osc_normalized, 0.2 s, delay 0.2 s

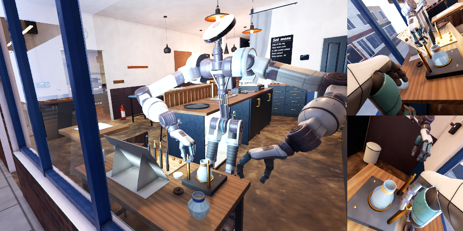R 564 84 877, 0 4 -100, 9 100 4, 0, tips 7 50 150, 33 61 151, 8 72 155. L 569 432 893, 13 -23 -96, -47 84 -27, 68, tips 21 -14 153, 34 -102 155, 9 -102 154. Base. Camera 1310 658 1338, -73 -65 -22, -65 76 -6

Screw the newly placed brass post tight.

[0.002, 0.000, 0.004, 0.006, -0.003, -0.167, 1.00, -0.060, -0.011, 0.011, -0.001, -0.006, -0.002, 0.000, 0.018, 0.012, 0.000, 0.000, 0.000, 0.000, 0.000, 0.000, -0.14, 0.000, 0.000, 0.000, 0.000, 0.000, 0.000, 0.000, 0.000, 0.000, 0.000, 0.000, 0.000]
